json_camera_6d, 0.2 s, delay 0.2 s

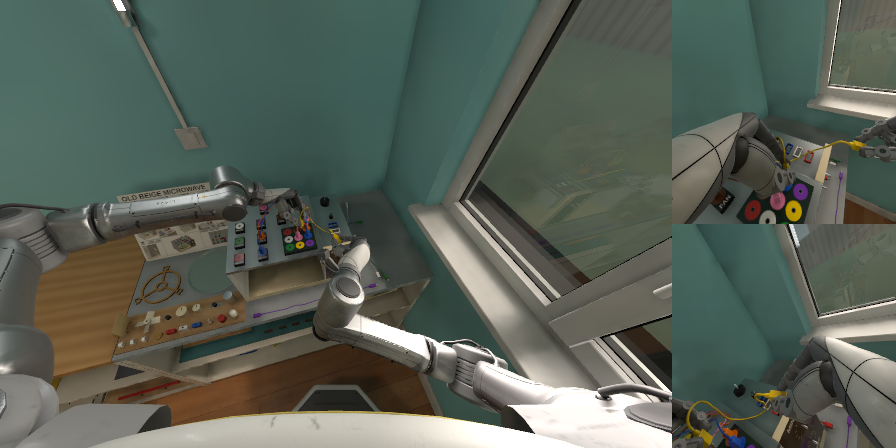R 12 47 651, -43 -23 87, 87 -38 33, 2, tips 16 36 135, 17 59 135, 7 49 69, -11 46 61. L -112 -11 701, 42 76 50, -50 65 -57, 0, tips 17 -40 134, 17 -62 135, 7 -48 68, -11 -47 60. Base. Head 0 49. Camera 1636, 0 -66 -75
{"right": {"position": [0.012, 0.047, 0.651], "rotation": [-0.250, -0.897, -0.366, 0.866, -0.376, 0.329], "gripper": 0.002, "thumb": [0.016, 0.036, 0.135], "index": [0.017, 0.059, 0.135], "middle": [0.007, 0.049, 0.069], "ring": [-0.011, 0.046, 0.061]}, "left": {"position": [-0.112, -0.011, 0.701], "rotation": [0.755, 0.006, -0.655, -0.500, 0.652, -0.570], "gripper": 0.000, "thumb": [0.017, -0.040, 0.134], "index": [0.017, -0.062, 0.135], "middle": [0.007, -0.048, 0.068], "ring": [-0.011, -0.047, 0.060]}, "base": [0.000, 0.000, 0.000], "head": [0.001, 0.850]}

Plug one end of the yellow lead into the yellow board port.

{"right": {"position": [0.012, 0.047, 0.651], "rotation": [-0.250, -0.896, -0.366, 0.866, -0.376, 0.329], "gripper": 0.000, "thumb": [0.018, 0.044, 0.133], "index": [0.018, 0.052, 0.133], "middle": [0.007, 0.049, 0.069], "ring": [-0.011, 0.046, 0.061]}, "left": {"position": [-0.113, -0.007, 0.701], "rotation": [0.755, 0.008, -0.656, -0.500, 0.654, -0.568], "gripper": 0.000, "thumb": [0.020, -0.069, 0.121], "index": [0.023, -0.033, 0.121], "middle": [0.007, -0.049, 0.068], "ring": [-0.011, -0.047, 0.060]}, "base": [0.000, 0.000, 0.000], "head": [-0.001, 0.850]}
